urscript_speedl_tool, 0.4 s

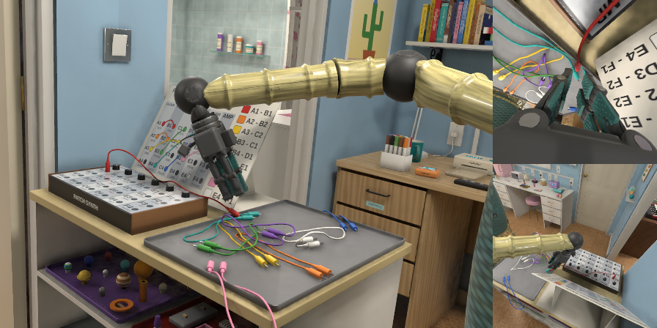R -5 321 1107, 46 88 -12, 25 0 97, 20. Base. Camera 1217, 2 23 97, 100 -8 0

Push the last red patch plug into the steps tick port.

speedl(in_tool([0.018, -0.007, 0.044, 0.00, -0.03, 0.02]), a=5)
rq_move(214)
set_base([0.000, 0.000, 0.000])
